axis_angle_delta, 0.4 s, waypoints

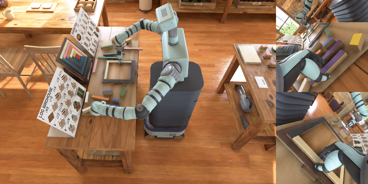R 454 -189 838, 4 -14 -99, 0 99 -14, 14, tips 12 25 104, 18 52 105, 4 52 105. L 525 330 855, 0 0 -100, 0 100 0, 30, tips 12 -18 105, 17 -60 105, 3 -61 106. Base. Camera 256 1052 2048, 2 -60 -80, -100 -3 -1

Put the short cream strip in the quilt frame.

right position: 0.0 -0.4 -0.1; rotation: 0.88 0.47 -0.01 0.2; gripper: 1.9; thumb: 0.0 -0.3 0.0; index: 0.0 0.3 0.0; middle: 0.0 0.3 0.0
left position: 0.0 0.0 0.0; gripper: 3.1; thumb: 0.0 0.0 0.0; middle: 0.0 0.0 0.0
base: 0.0 0.0 0.0
